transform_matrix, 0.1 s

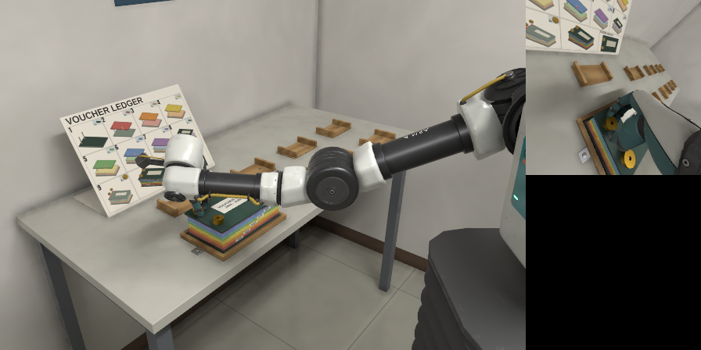R 622 -400 89, -1 0 -100, -8 -100 0, 17, tips 7 32 123, 24 64 125, 6 63 124, -10 41 56, -22 41 51. Base. Camera 403 518 651, 6 -89 -45, -100 -5 -2
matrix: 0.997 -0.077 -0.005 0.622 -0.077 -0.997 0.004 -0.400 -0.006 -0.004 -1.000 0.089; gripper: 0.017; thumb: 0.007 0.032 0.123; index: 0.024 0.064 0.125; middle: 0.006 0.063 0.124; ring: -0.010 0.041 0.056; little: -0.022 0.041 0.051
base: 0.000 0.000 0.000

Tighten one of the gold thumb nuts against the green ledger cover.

matrix: 0.997 -0.079 -0.001 0.622 -0.079 -0.997 0.007 -0.400 -0.002 -0.006 -1.000 0.089; gripper: 0.002; thumb: 0.019 0.048 0.118; index: 0.023 0.056 0.122; middle: 0.006 0.056 0.122; ring: -0.010 0.042 0.056; little: -0.021 0.041 0.052
